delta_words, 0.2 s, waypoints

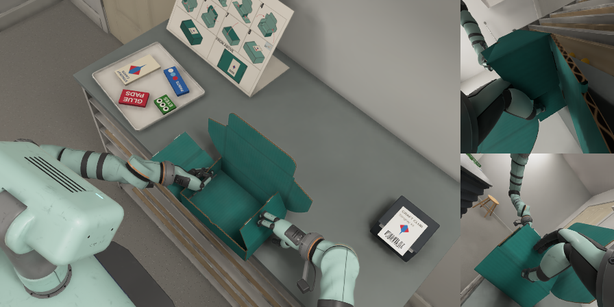R 132 999 403, -36 87 34, -63 -50 60, 44, tips 13 11 105, 17 67 105, 4 68 105. L -14 1058 601, 64 37 67, -73 0 69, 0, tips 12 -34 103, 14 -43 105, 6 -38 53. Base. Camera 1110, 3 85 53, 100 -4 0

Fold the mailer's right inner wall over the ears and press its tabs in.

R left 9 down 14 away 10 open 1t500500500i500501500m500500500 L down 7 away 2 tipaway 1t508465476i509536472m500500500 B500500500
